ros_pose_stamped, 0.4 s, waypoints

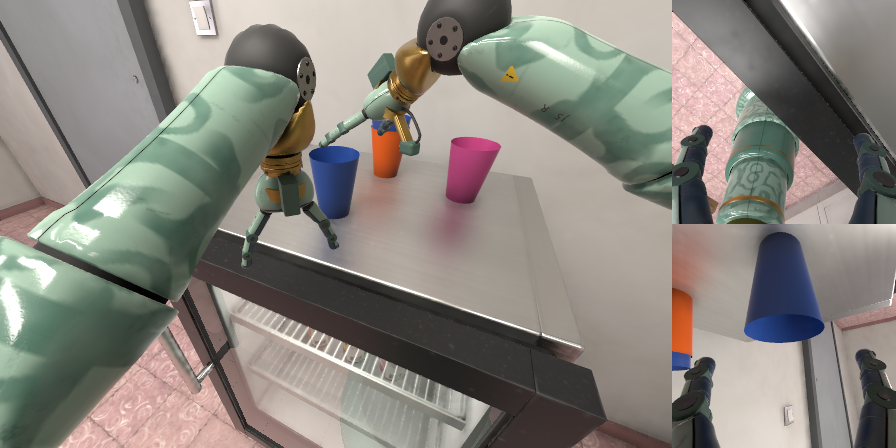R 455 -181 145, 72 19 -67, -26 97 0, 83, tips 0 -49 97, 0 49 97. L 352 -63 55, 0 0 -100, 0 -100 0, 83, tips 0 50 96, 0 -49 97. Camera 115 -31 249, 78 -28 -56, -34 -94 0
right_pose: {position: {x: 0.4547, y: -0.1806, z: 0.1447}, orientation: {x: -0.118, y: 0.905, z: 0.054, w: 0.405}}
right_gripper: {position: 0.0832}
right_thumb: {thumb_x: 0.0000, thumb_y: -0.0492, thumb_z: 0.0968}
right_index: {index_x: 0.0000, index_y: 0.0494, index_z: 0.0969}
left_pose: {position: {x: 0.3522, y: -0.0627, z: 0.0547}, orientation: {x: -1.000, y: 0.000, z: 0.001, w: 0.001}}
left_gripper: {position: 0.0832}
left_thumb: {thumb_x: 0.0000, thumb_y: 0.0496, thumb_z: 0.0964}
left_index: {index_x: 0.0000, index_y: -0.0493, index_z: 0.0967}

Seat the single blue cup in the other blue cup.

right_pose: {position: {x: 0.4597, y: -0.1778, z: 0.1348}, orientation: {x: -0.122, y: 0.906, z: 0.052, w: 0.402}}
left_pose: {position: {x: 0.3524, y: -0.0628, z: 0.0547}, orientation: {x: -1.000, y: 0.000, z: 0.000, w: 0.001}}
